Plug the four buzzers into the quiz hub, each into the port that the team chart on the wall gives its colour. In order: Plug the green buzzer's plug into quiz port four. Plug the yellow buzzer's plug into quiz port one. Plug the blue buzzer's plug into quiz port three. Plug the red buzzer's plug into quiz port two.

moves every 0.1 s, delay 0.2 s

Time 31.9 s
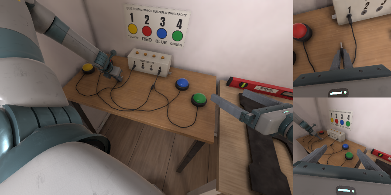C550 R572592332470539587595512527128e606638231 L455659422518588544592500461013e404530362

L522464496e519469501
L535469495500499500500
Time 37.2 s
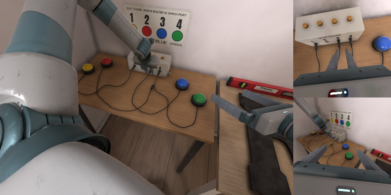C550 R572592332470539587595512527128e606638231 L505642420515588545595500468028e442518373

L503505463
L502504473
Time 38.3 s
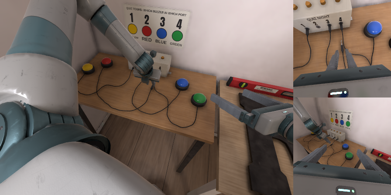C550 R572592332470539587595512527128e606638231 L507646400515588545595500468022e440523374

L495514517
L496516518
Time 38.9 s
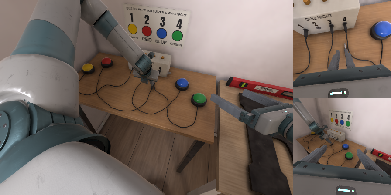C550 R572592332470539587595512527128e606638231 L505653408515588545595500468022e442527375

L509500496
L511499495
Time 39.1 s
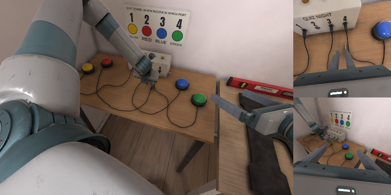C550 R572592332470539587595512527128e606638231 L505655409515588545595500468022e443529376

L511500495e519496501
L507503495e522495501
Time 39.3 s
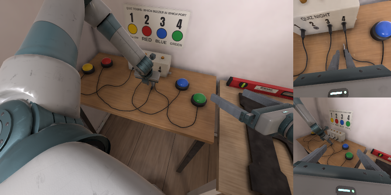C550 R572592332470539587595512527128e606638231 L507655408515588545595500468022e444529376

L502506495e525494500
L499507495e522496500
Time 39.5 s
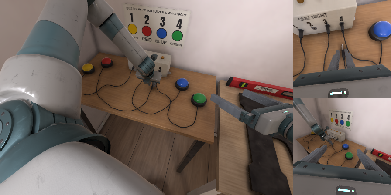C550 R572592332470539587595512527128e606638231 L509656408515588545595500468022e447528377

L498507496e520497500
Le514498500
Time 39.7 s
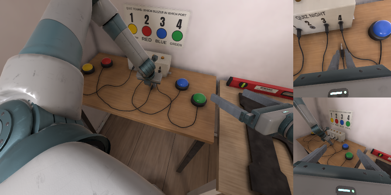C550 R572592332470539587595512527128e606638231 L509657407515588545595500468022e450527377

hold
hold
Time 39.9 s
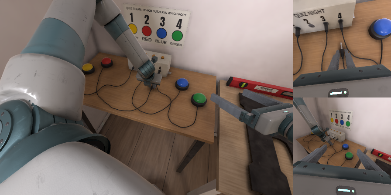C550 R572592332470539587595512527128e606638231 L509659407515588545595500468022e454527377

hold
L500499498500500500478
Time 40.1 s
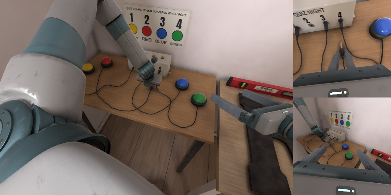C550 R572592332470539587595512527128e606638231 L509659407515588545595500468022e455526377

hold
hold
hold
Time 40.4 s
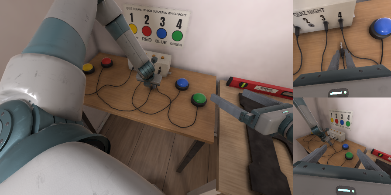C550 R572592332470539587595512527128e606638231 L509659406515588545595500468013e455526377

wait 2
L496492501
L492483502
L488471503e485477493
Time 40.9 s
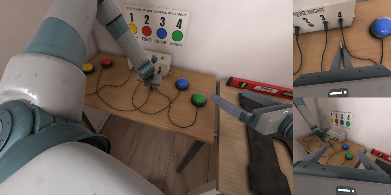C550 R572592332470539587595512527128e606638231 L509659406515588545595500468012e455526377

L486464504e475476491
L481468510e472480491
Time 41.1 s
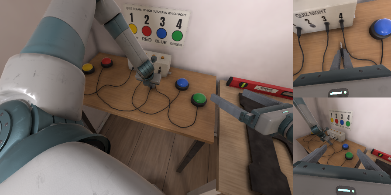C550 R572592332470539587595512527128e606638231 L508657407515588545595500468012e453524376

L475478516e474485492
L466489525e475491493
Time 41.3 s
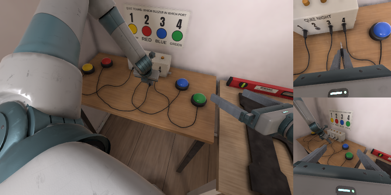C550 R572592332470539587595512527128e605638231 L505651408516588545595499468012e449520374

L460496531
L464502534
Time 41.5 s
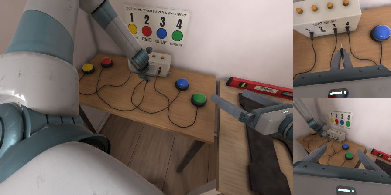C550 R572592332470539587595512527128e606638231 L501646411516588545595499468012e443517373

L473506533501500501500
L487508528
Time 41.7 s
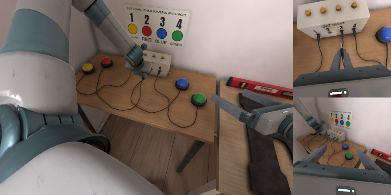C550 R572592332470539587595512527128e606638231 L494645416516588544595499468012e438515371

L498509522
L502506513
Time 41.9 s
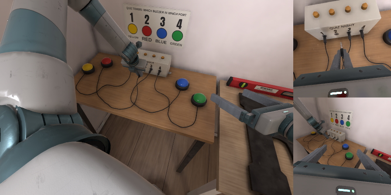C550 R572592332470539587595512527128e606638231 L489647422516588544595499468012e437516371

L502502505
hold
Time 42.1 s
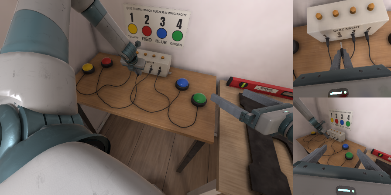C550 R572592332470539587595512527128e606638231 L488649427515588545595500468012e439517372

hold
hold
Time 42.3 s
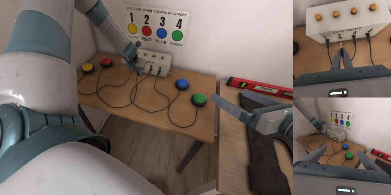C550 R572592331470539587595512527128e606638231 L488650428515588545595501468012e440518372

L502499503
L503499508
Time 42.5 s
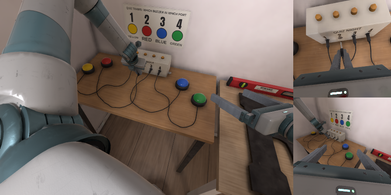C550 R572592331470539587595512527128e606638231 L488649428515588545595500468012e440518373

L504498511
L505498511
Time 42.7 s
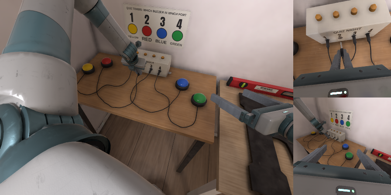C550 R572592332470539587595512527128e606638231 L488650429515588545595500468012e440518373

L504498511
L504499510
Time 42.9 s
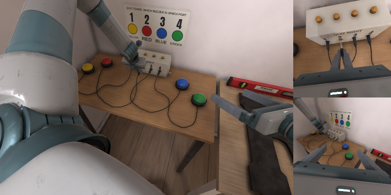C550 R572592332470539587595512527128e606638231 L489650431515588545595500468012e443518373

L504498511e511503502
L504498511e510503502
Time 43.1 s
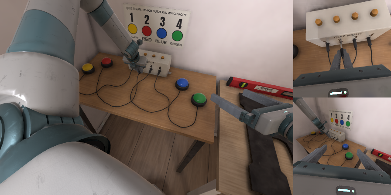C550 R572592332470539587595512527128e606638231 L490650433515588545595500468012e446517373

L504498512e511503502
L505498514e512505503
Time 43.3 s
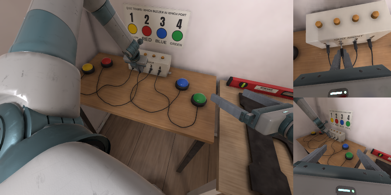C550 R572592332470539587595512527128e606638231 L490650435515588545595501468012e448518374

L505499513e511505502
L506498515e507506502
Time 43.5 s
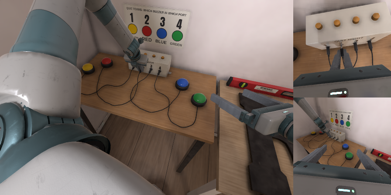C550 R572592332470539587595512527128e606638231 L491650437515588544595500468012e450518374

L505498515e503507502
L504499513e497509503
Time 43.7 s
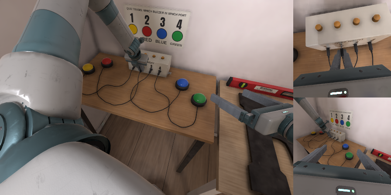C550 R572592332470539587595512527128e606638232 L491650439515589543595500468012e452518375

L502499505e492507502
L501498501e488505501
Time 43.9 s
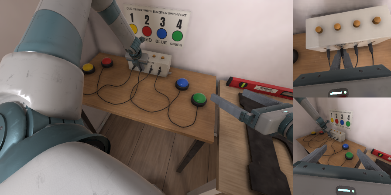C550 R572592332470539587595512527128e606638232 L492650441514589544595501468012e454518375

L500498499
L499498497
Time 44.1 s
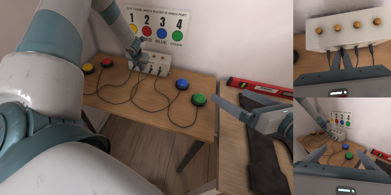C550 R572592332470539587595512527128e606638231 L492650441514589544595500468012e453519375

hold
L500498497
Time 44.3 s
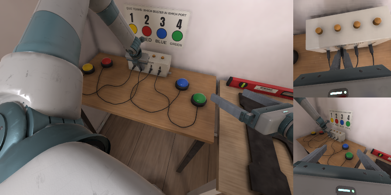C550 R572592332470539587595512527128e606638231 L492650440514588544595501468012e451519374

hold
hold
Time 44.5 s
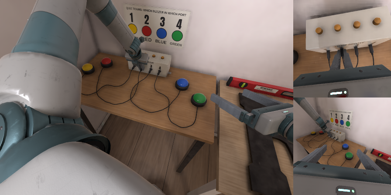C550 R572592332470539587595512527128e606638231 L492650440515588545595501468012e448520374

L500498497500500499516
hold
